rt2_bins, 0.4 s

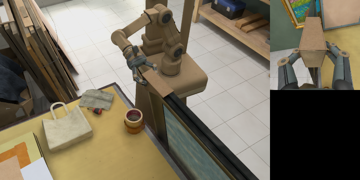R 320 -251 445, 93 19 -31, 16 -98 -13, 40, tips 0 -32 122, 10 23 123, -10 23 123. Camera 892 -524 1066, -64 24 -73, 37 93 -2

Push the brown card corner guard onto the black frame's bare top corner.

0 128 127 132 128 128 128 150 128 115 130 128 139 131 128 138 130
